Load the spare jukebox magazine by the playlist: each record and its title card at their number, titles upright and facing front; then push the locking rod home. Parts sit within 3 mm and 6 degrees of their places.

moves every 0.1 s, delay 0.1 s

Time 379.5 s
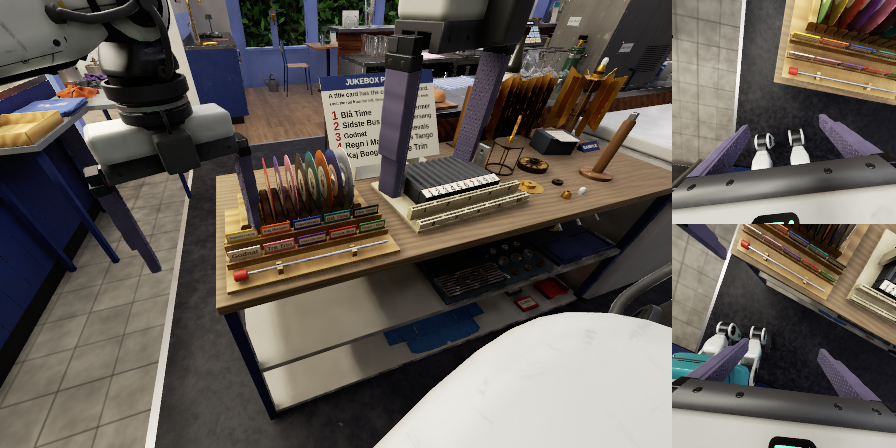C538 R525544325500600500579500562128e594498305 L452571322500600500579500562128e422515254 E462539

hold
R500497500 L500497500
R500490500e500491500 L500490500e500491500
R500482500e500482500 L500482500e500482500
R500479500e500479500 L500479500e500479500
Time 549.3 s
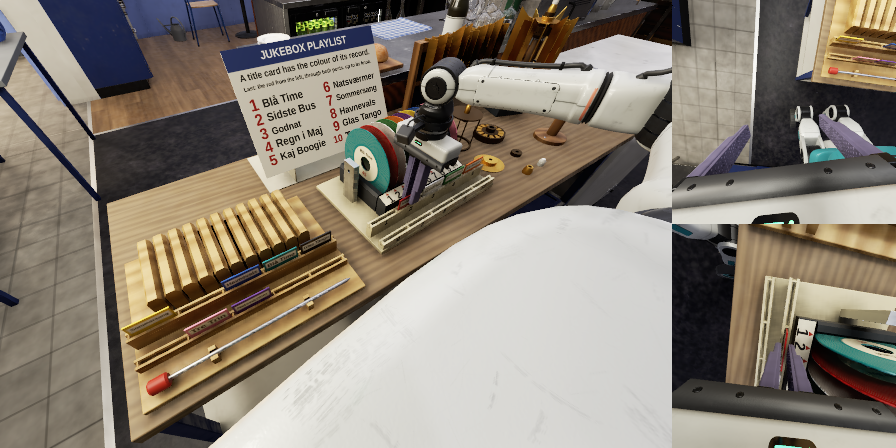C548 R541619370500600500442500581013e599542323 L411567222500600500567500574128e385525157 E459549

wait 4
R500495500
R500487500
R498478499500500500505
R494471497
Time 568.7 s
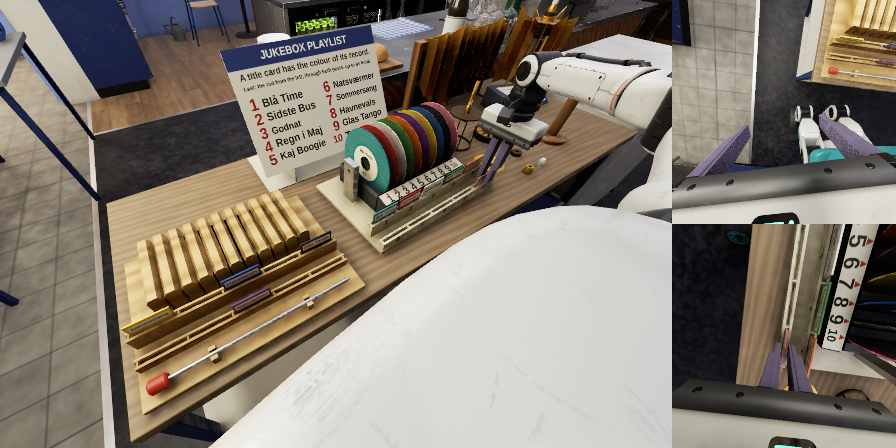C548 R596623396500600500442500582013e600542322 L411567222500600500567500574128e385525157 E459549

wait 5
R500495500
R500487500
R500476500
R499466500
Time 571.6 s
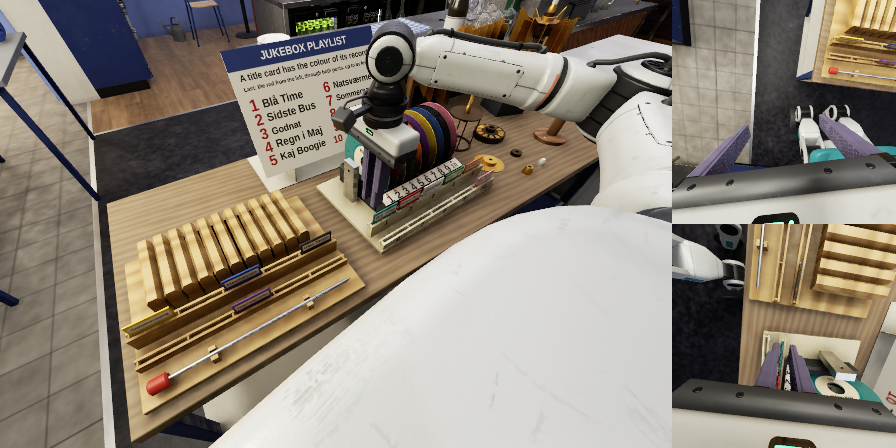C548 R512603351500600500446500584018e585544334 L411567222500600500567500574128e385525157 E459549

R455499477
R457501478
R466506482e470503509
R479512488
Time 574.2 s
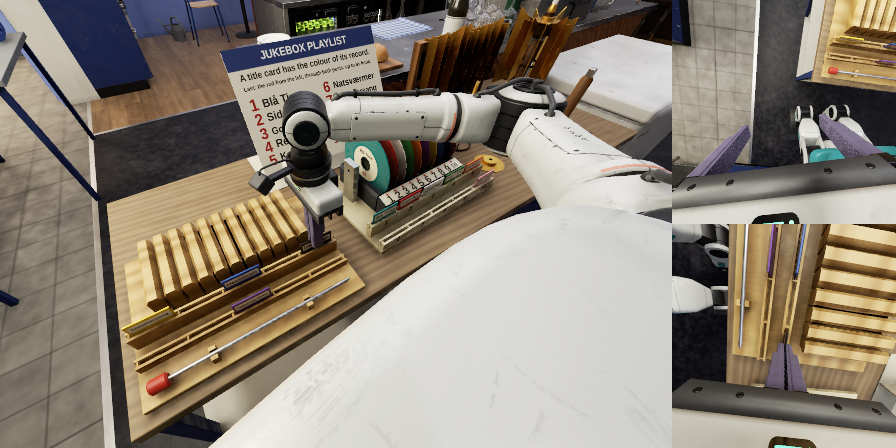C548 R486619338500600500447500584002e561553341 L411567222500600500567500574128e385525157 E459549

R503474501
R507471504
R520480510
R534490517
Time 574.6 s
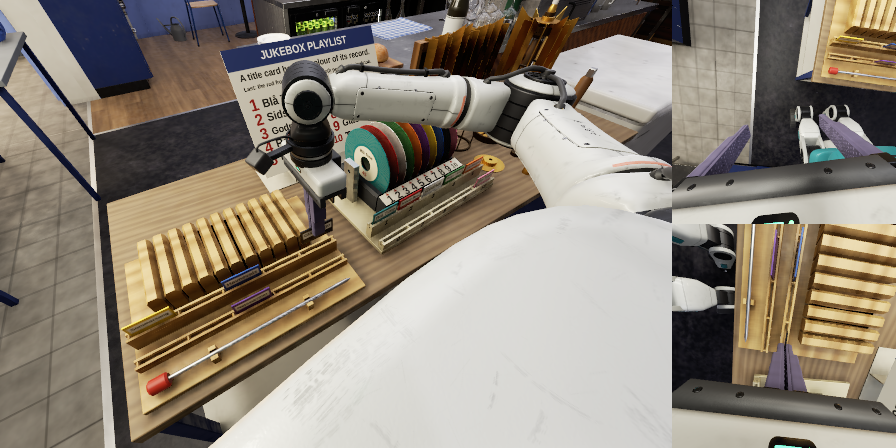C548 R488608338500600500447500584002e562549342 L411567222500600500567500574128e385525157 E459549

R543496521499499500500
R546498522
R546498523
R546498523
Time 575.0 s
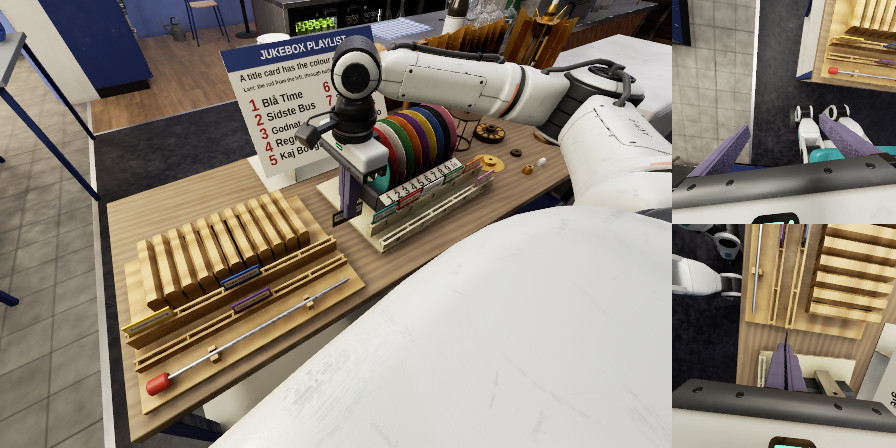C548 R503605346500600499446500584002e579546336 L411567222500600500567500574128e385525157 E459549

R546499523501499500500
R546499523
R546498523500499499500
R546498523
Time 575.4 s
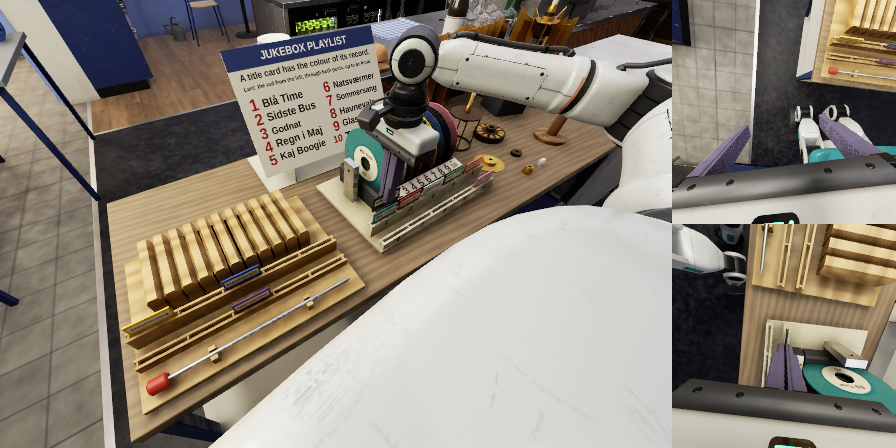C548 R526605358499600500445500583002e595543327 L411567222500600500567500574128e385525157 E459549

R546499523
R547499522501499500500
R547499522
R546498523
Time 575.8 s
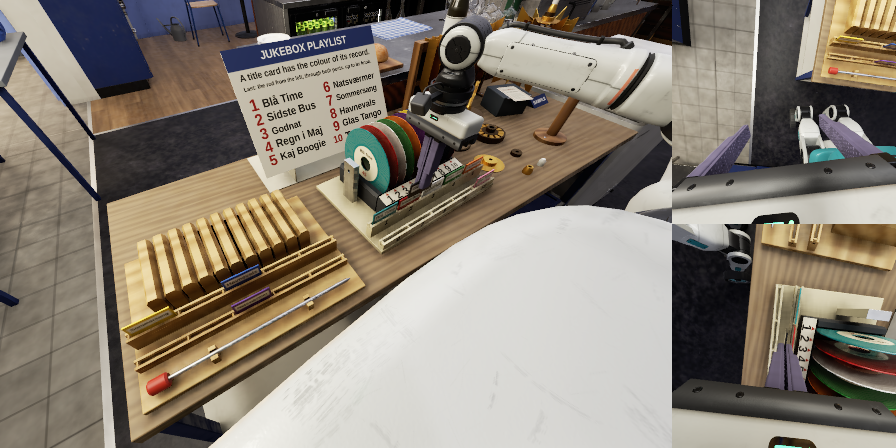C548 R547604368500600499444500583002e603539319 L411567222500600500567500574128e385525157 E459549

R546498523500499499500e507499492
R546499523e505501495
R544500522e503501497
R539503519e501501499
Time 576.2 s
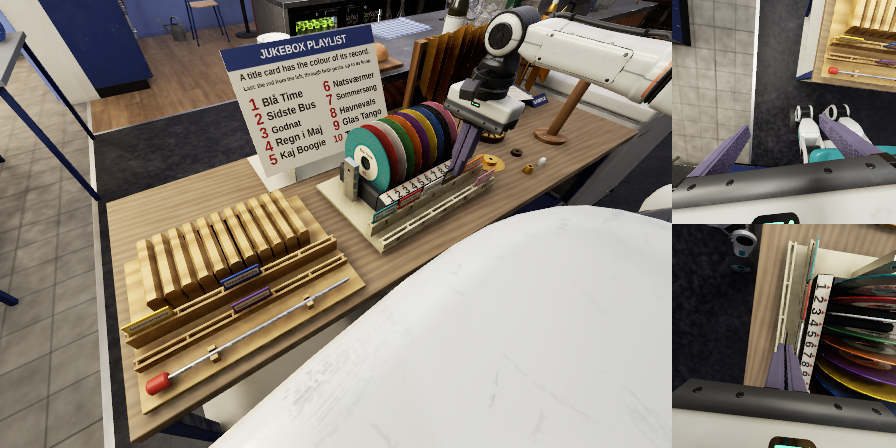C548 R567603378499600499443501582002e607538315 L411567222500600500567500574128e385525157 E459549

R527510513501499499500
R515517508
R506523504
R501527501
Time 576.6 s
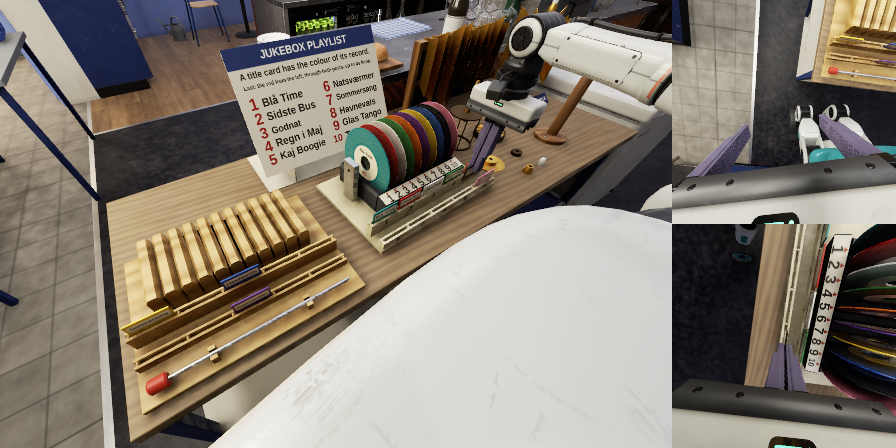C548 R580607384500600499442500582002e607538315 L411567222500600500567500574128e385525157 E459549

R500525500
R500519500
R499510500
hold
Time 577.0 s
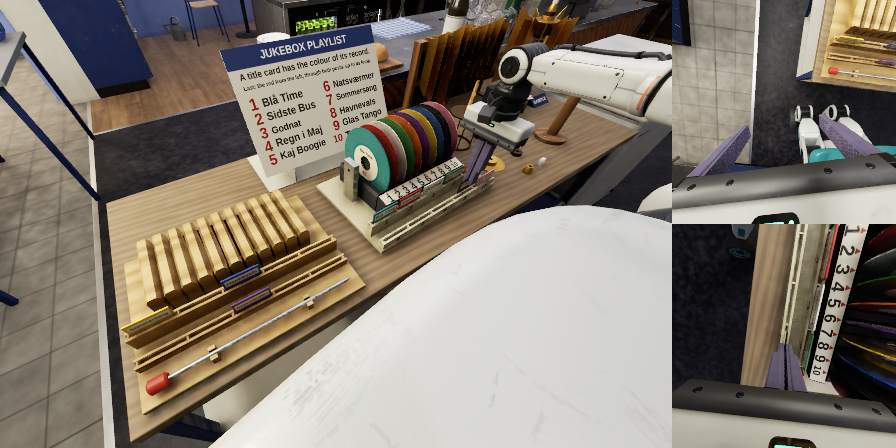C548 R580618385500600500442501582002e606539315 L411567222500600500567500574128e385525157 E459549

hold
hold
R500503500
R501507500
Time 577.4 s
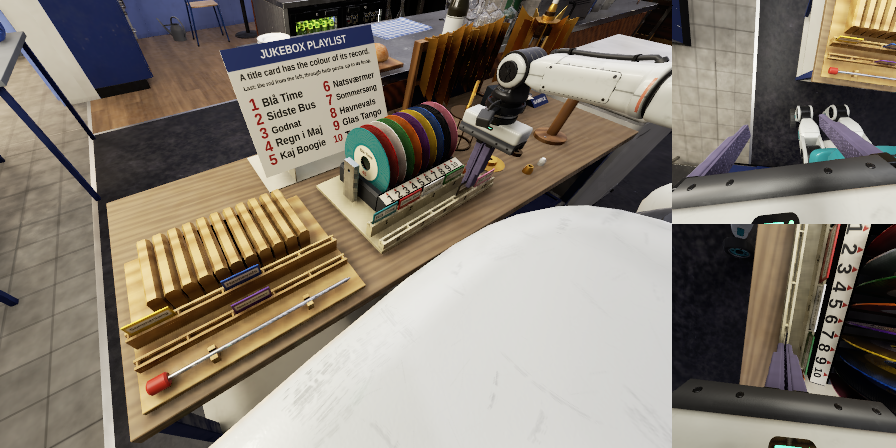C548 R580619385500600500442500582002e606539315 L411567222500600500567500574128e385525157 E459549

R500508500
R500507500
R500506500
R500505500
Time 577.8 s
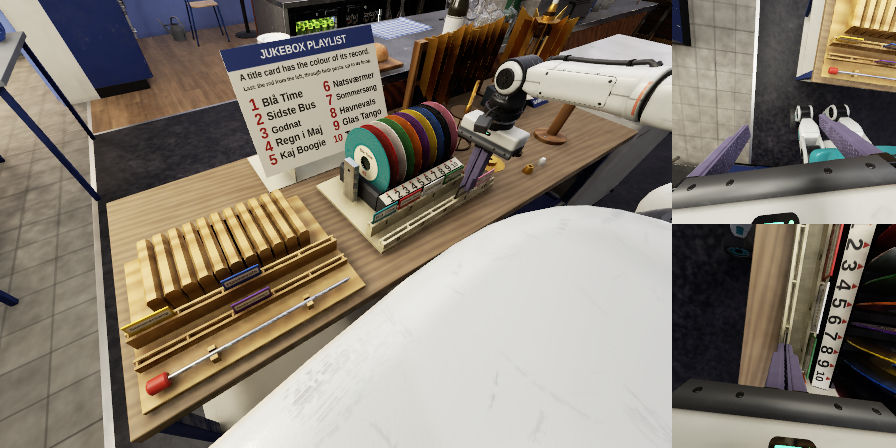C548 R580622384500600500442500582002e606539316 L411567222500600500567500574128e385525157 E459549

R500503500
hold
hold
R500500500500501500511
hold
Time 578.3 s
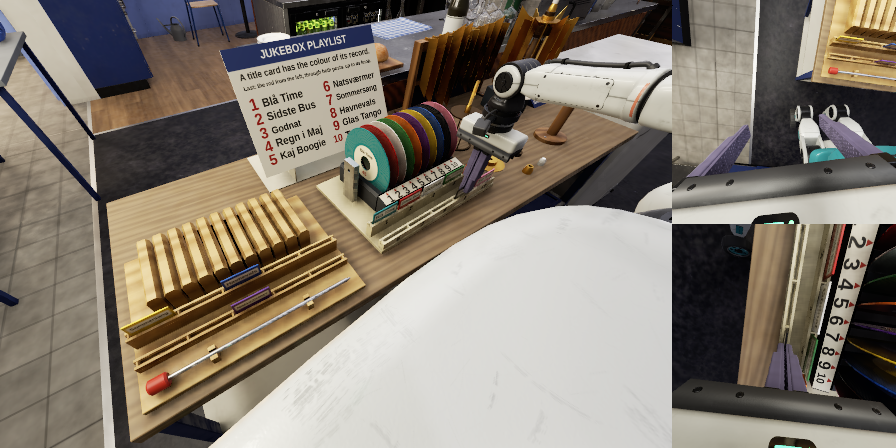C548 R580623385500600500442500582002e606539316 L411567222500600500567500574128e385525157 E459549

hold
hold
hold
hold
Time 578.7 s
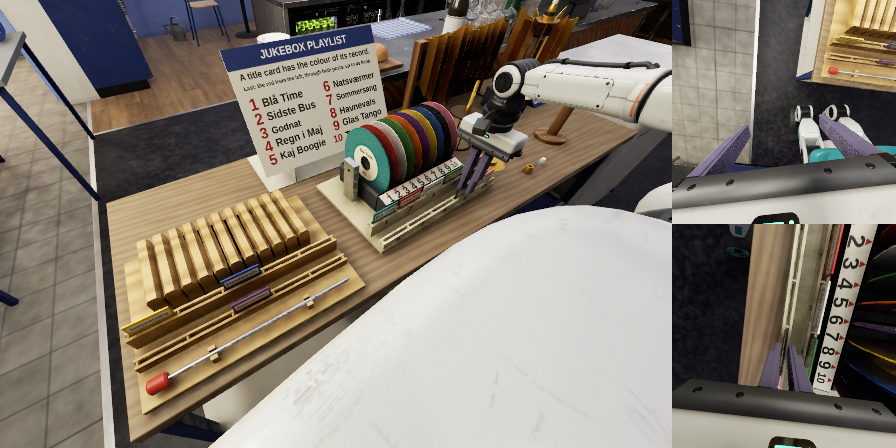C548 R580623385500600500443500582013e606539316 L411567222500600500567500574128e385525157 E459549

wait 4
R500499500
R500491500
R500481500
R500471500
R497465499500500500505
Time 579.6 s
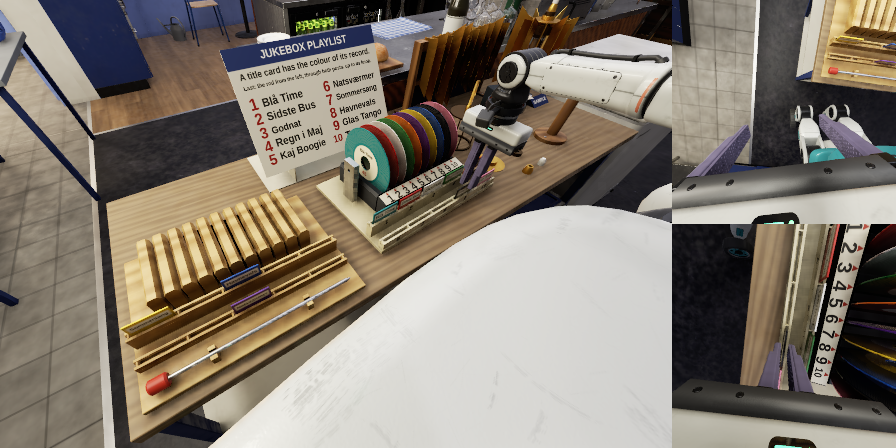C548 R580617385500600500443500582013e606538315 L411567222500600500567500574128e385525157 E459549

R488470494
R478479488
R467489482
R458496478
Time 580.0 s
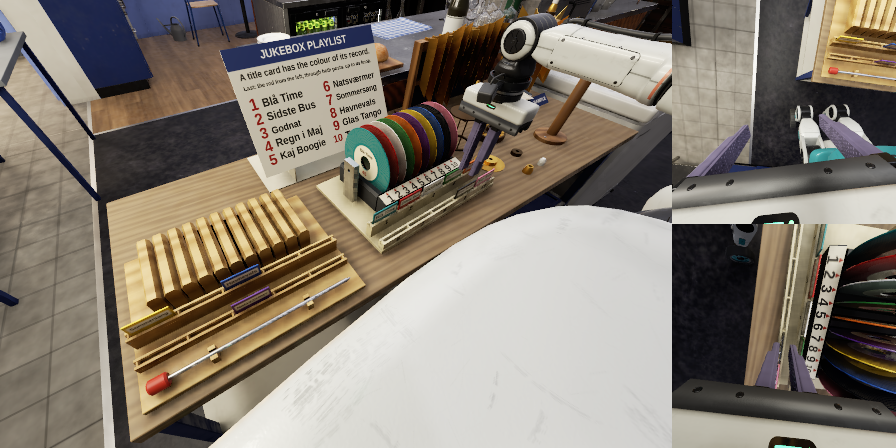C548 R573605381500600500443500582018e607537314 L411567222500600500567500574128e385525157 E459549

R455499476
R454499476
R454499477500501501500
R455499477
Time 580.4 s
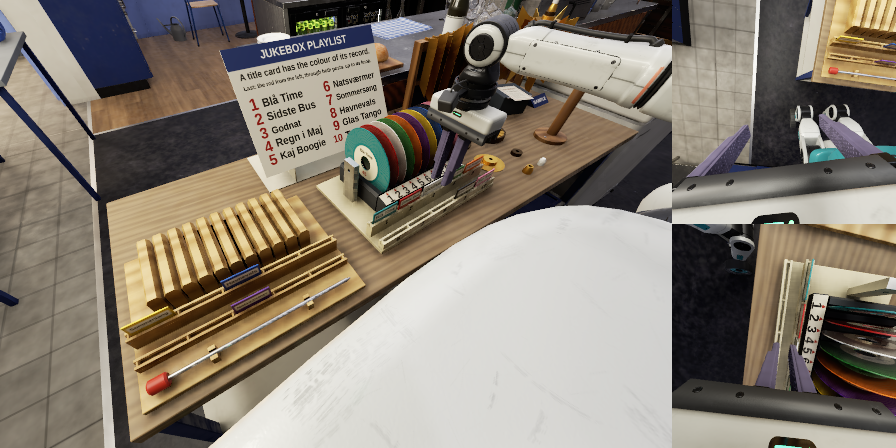C548 R553604370501600501443500582018e606538316 L411567222500600500567500574128e385525157 E459549

R456499476499501500500
R455499476
R454499476
R455499476e478505521
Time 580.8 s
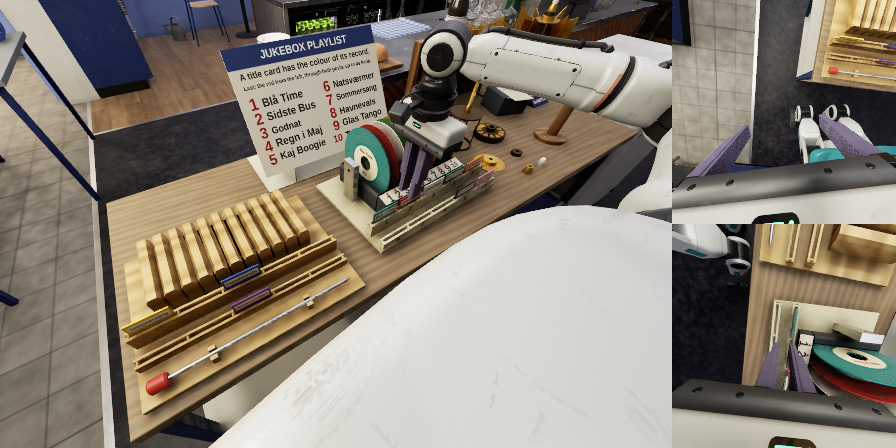C548 R533604359501600500444500583018e600541322 L411567222500600500567500574128e385525157 E459549

R455498477e473503522
R455498477499501501500
R455499476
R455499476
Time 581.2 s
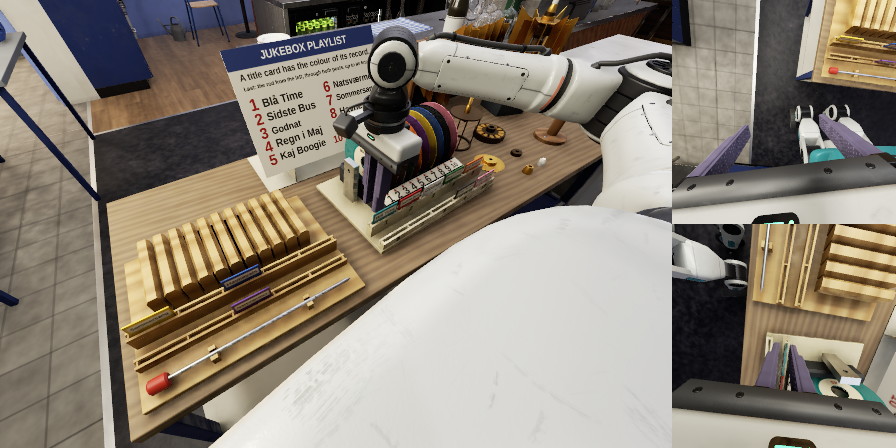C548 R513604349500600500445500584018e588543332 L411567222500600500567500574128e385525157 E459549

R455499477
R455499477500501500500
R455498476
R455498476e454502511
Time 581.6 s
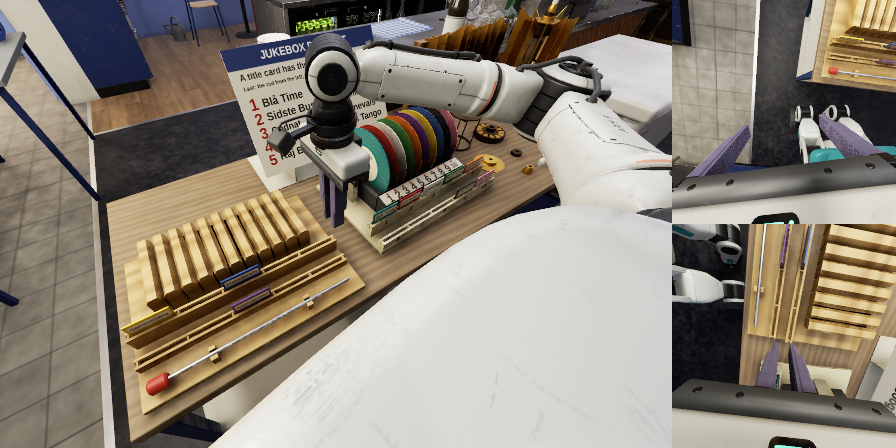C548 R493603338501600500446501584018e569547340 L411567222500600500567500574128e385525157 E459549

R455499476e454499508
R455499477500501501500
R455499477
R456499477
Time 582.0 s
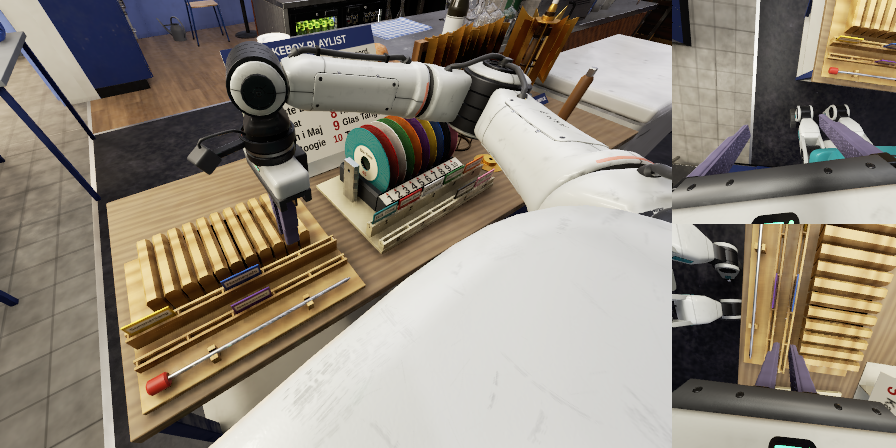C548 R473602327501600500447500585018e547547344 L411567222500600500567500574128e385525157 E459549

R458500478
R462503480
R473509485
R484515491
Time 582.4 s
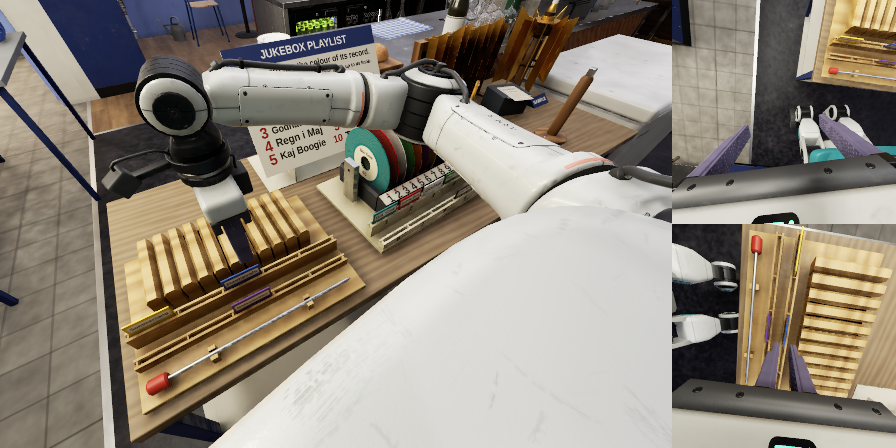C548 R455603318501600500447501585018e527548341 L411567222500600500567500574128e385525157 E459549

R493518497
R497516499
R499510499
R500503500
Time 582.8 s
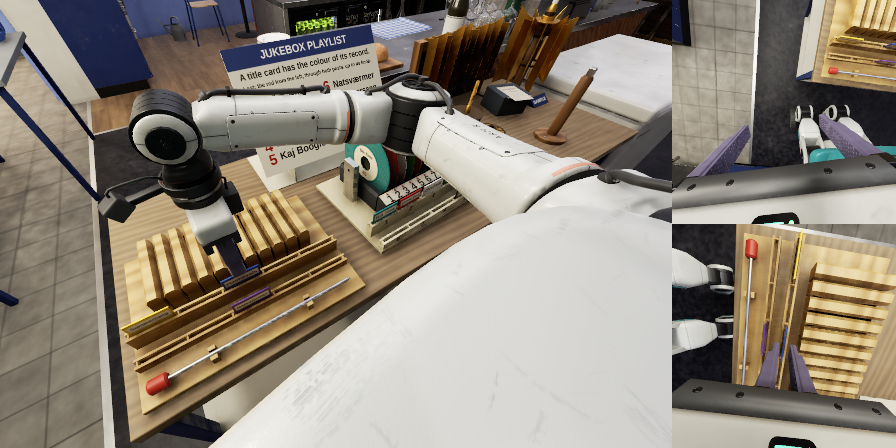C548 R452610316500600500447500585018e523551340 L411567222500600500567500574128e385525157 E459549

hold
hold
R500508500500501500500
R500516500
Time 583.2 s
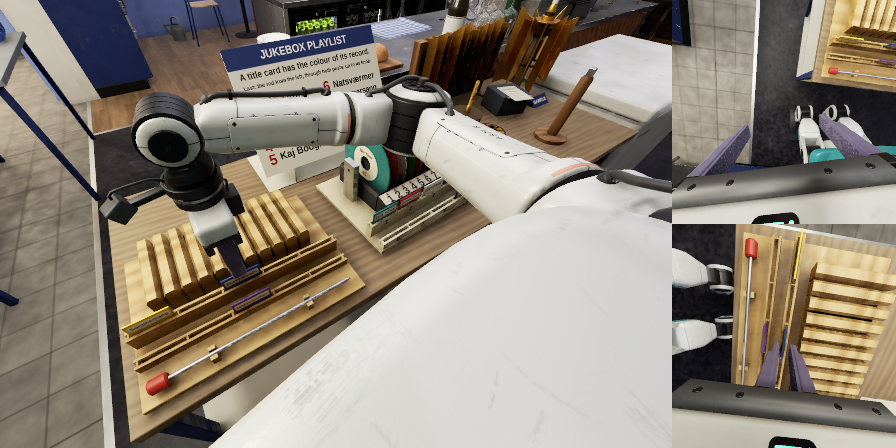C548 R452610316500600500447500585018e523552340 L411567222500600500567500574128e385525157 E459549

R500519499
R500516499e503504500
R500509500
hold
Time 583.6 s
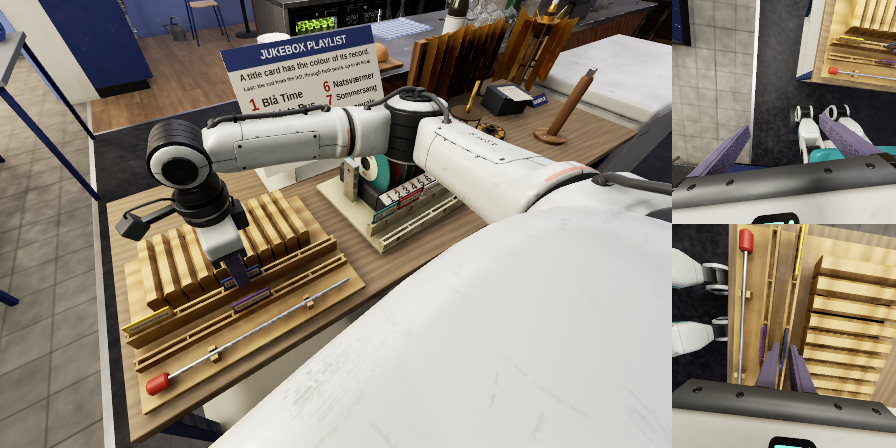C548 R452618316500600500447500585018e524555339 L411567222500600500567500574128e385525157 E459549

R500501500
R500500500500500500482
hold
hold
hold
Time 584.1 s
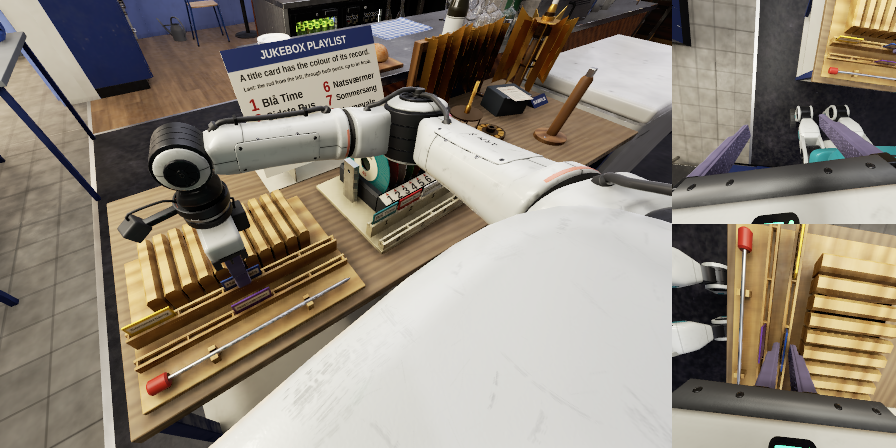C548 R452619316500600500447500585017e524555339 L411567222500600500567500574128e385525157 E459549

hold
hold
R500499500
R500491500
R500482500
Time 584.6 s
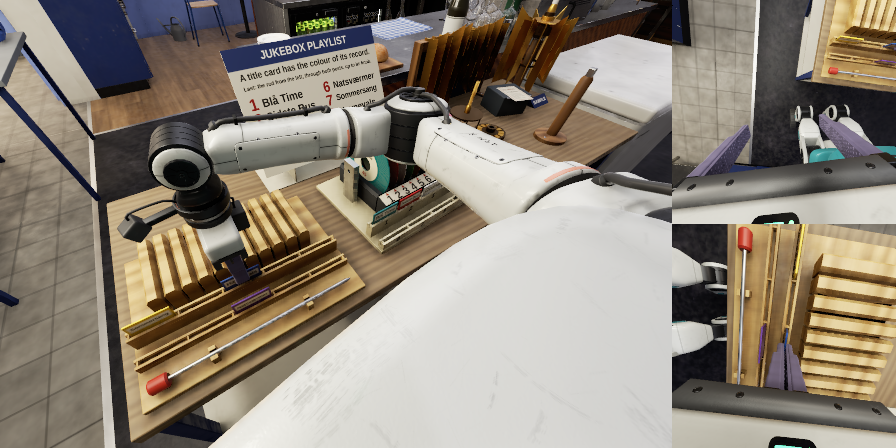C548 R452619316500600500447500585002e524555339 L411567222500600500567500574128e385525157 E459549

R503475501
R507472503
R519479510
R533489517
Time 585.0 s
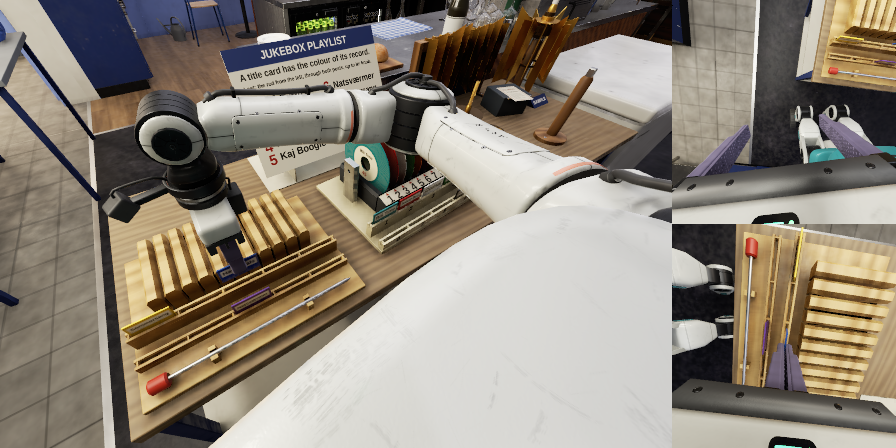C548 R454608317500600500447500585002e525551340 L411567222500600500567500574128e385525157 E459549

R541496521499499500500
R545499522
R545499522
R545499522e547495498
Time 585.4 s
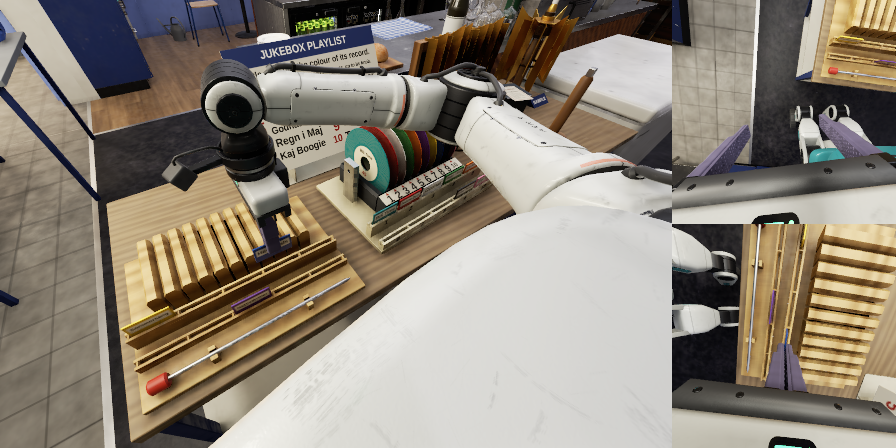C548 R471605326499600499447500584002e543550343 L411567222500600500567500574128e385525157 E459549

R546499522500499499500e549492495
R546499523
R545499523
R545498523500499499500
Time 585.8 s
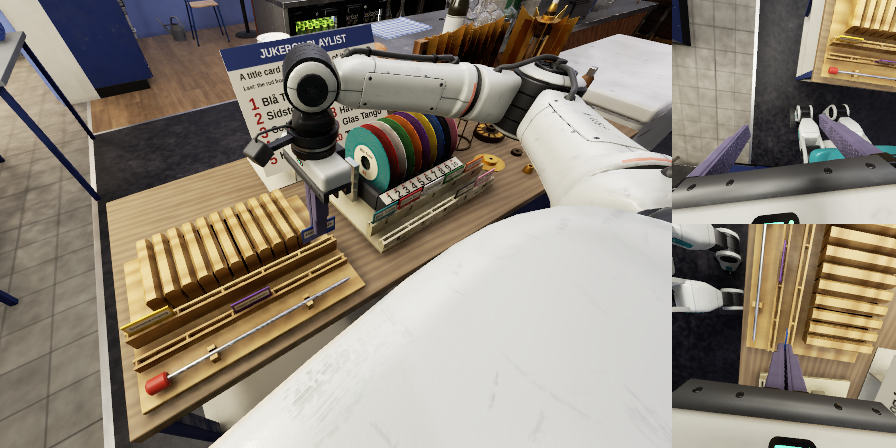C548 R488604335499600500446500584002e566547341 L411566222500600500567500574128e385525157 E459549

R545498523
R545499522
R546500522
R546499523500499500500
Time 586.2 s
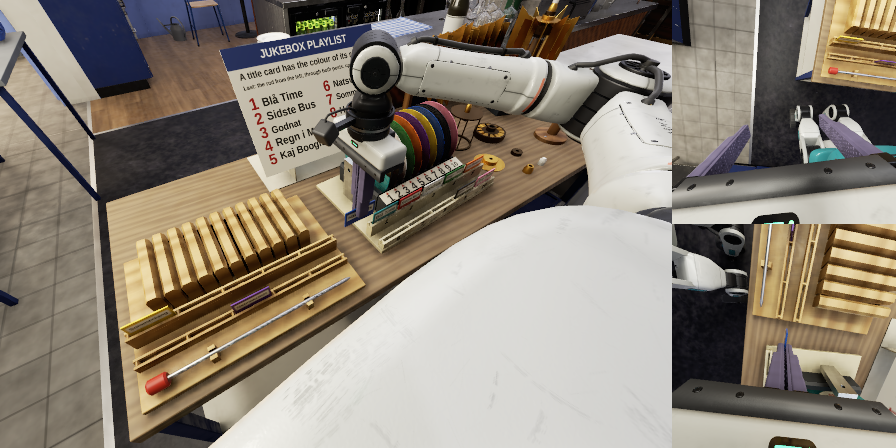C548 R511604346500600499445500583002e585544334 L411566222500600500567500574128e385525157 E459549

R545499523
R545499523
R545499523501499499500
R545498522
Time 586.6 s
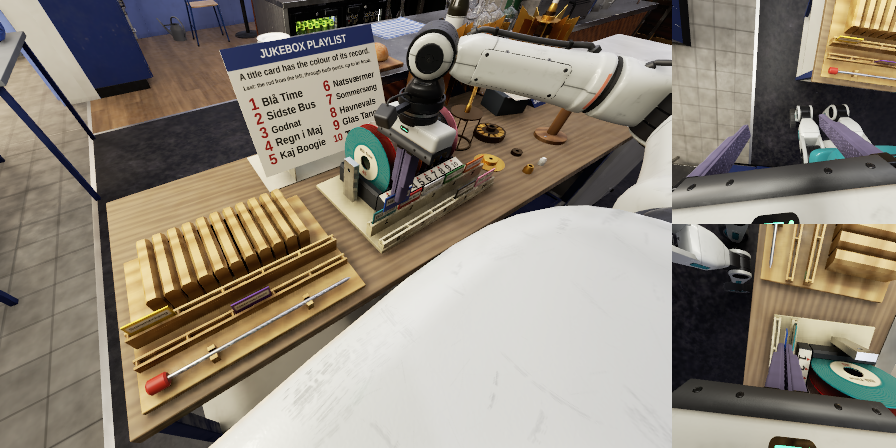C548 R531603356499600499444501583002e599541323 L411566222500600500567500574128e385525157 E459549

R545498522
R545499523
R542501522
R537504519501499500500
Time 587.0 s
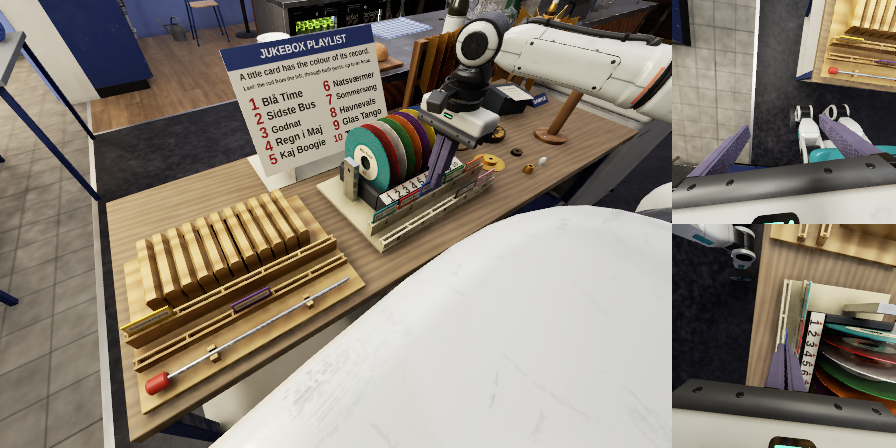C548 R552603367500600499443500582002e606538315 L411566222500600500567500574128e385525157 E459549

R526510513
R514517507
R506524502500500499500
R502527500
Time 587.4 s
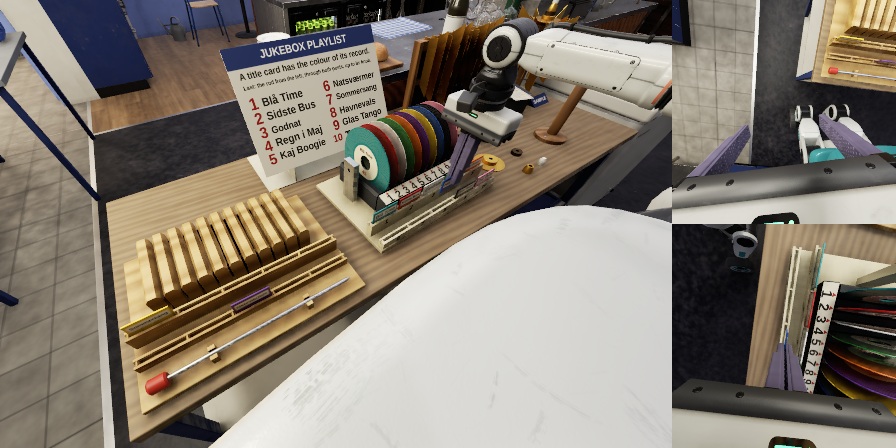C548 R563607373499600500443500582002e608537312 L411566222500600500567500574128e385525157 E459549

R500524500
R499518500
R500510500
R500503500
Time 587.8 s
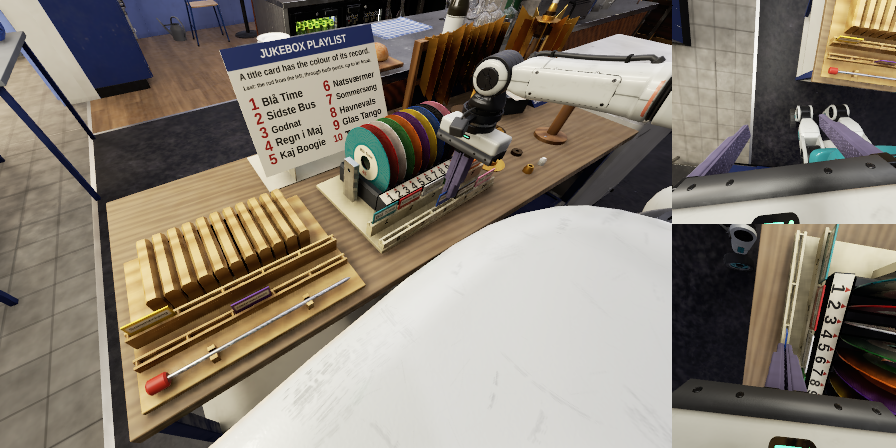C548 R564617373500600499442500582002e608537313 L411566222500600500567500574128e385525157 E459549

hold
hold
R500504500
R499507501
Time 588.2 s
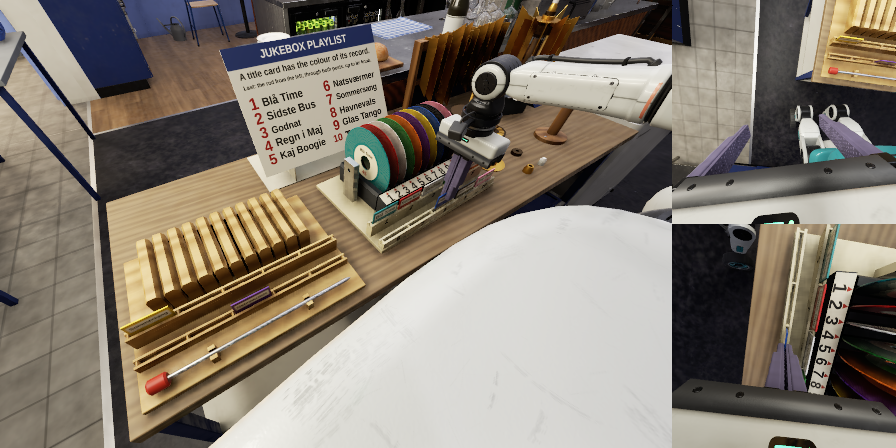C548 R564618373500600500443500582002e608537313 L411566222500600500567500574128e385525157 E459549

R499507501
R500506500
R500506500
R500506500
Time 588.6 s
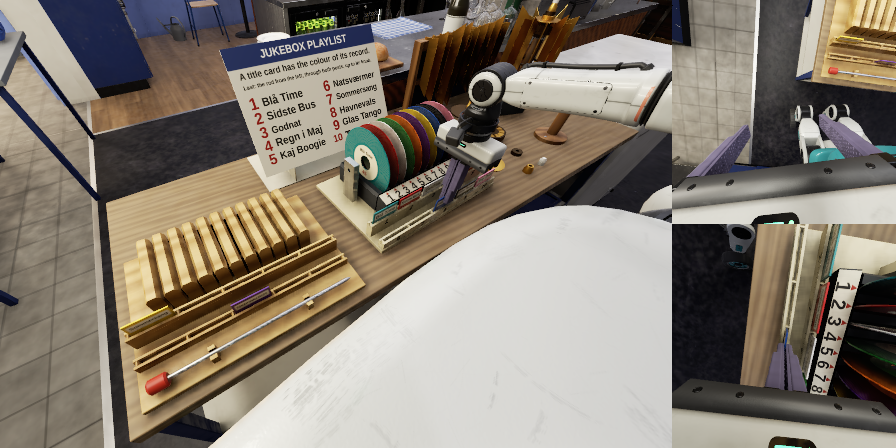C548 R564622373500600500443500582002e607537314 L411566222500600500567500574128e385525157 E459549

hold
R500501500
hold
R500501500500500500500
R500501500500500500511
hold
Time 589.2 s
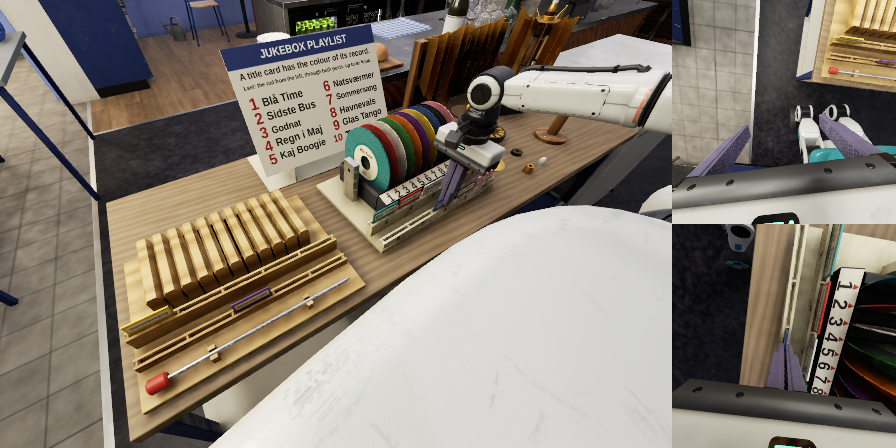C548 R564623373500600500443500582002e607537314 L411566222500600500567500574128e385525157 E459549

hold
hold
hold
hold
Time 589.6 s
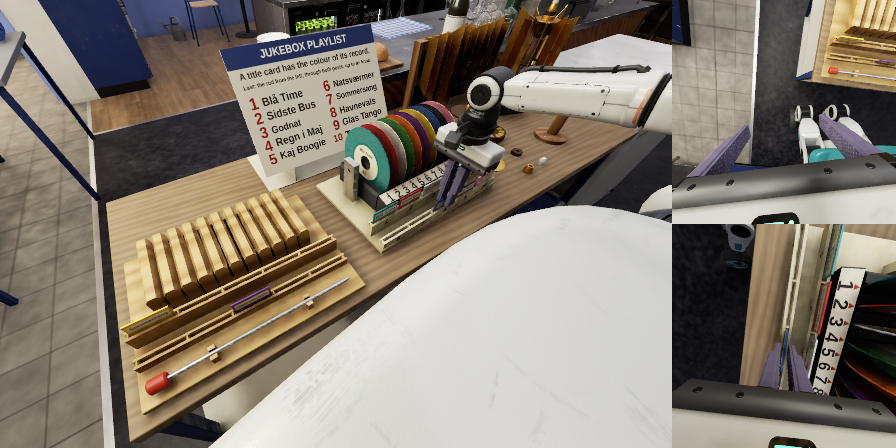C548 R564623373500600500443500582013e607537314 L411566222500600500567500574128e385525157 E459549

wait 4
R500498500
R500491500
R500481500
R499470500
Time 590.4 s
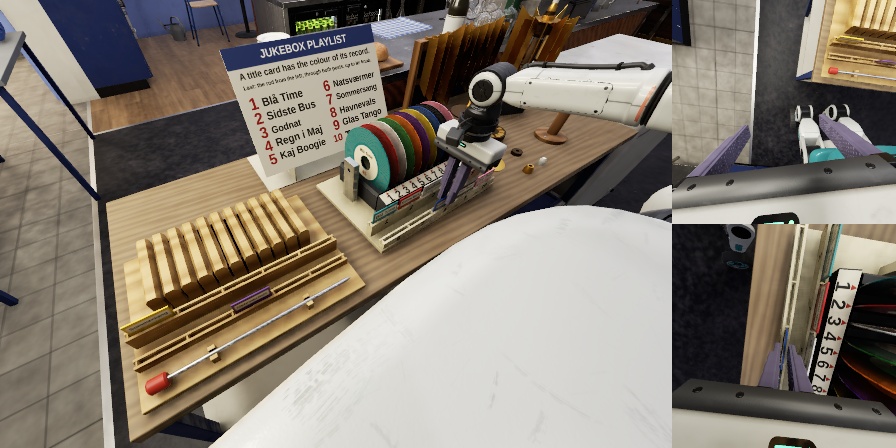C548 R564620373500600500443500582013e607537314 L411566222500600500567500574128e385525157 E459549

R496464498500500500505
R486470492
R474481486
R463491481
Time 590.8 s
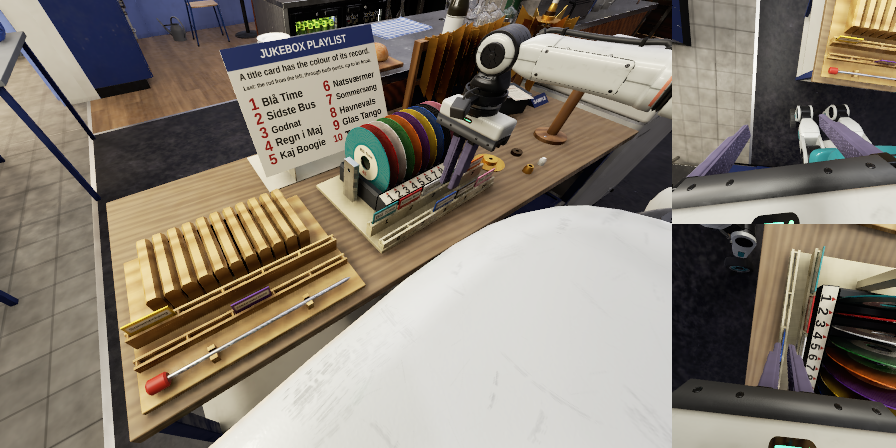C548 R561607371500600500443500582013e608536313 L411566222500600500567500574128e385525157 E459549

R456496477
R453499475
R453499475499501500500
R453499475e479508522
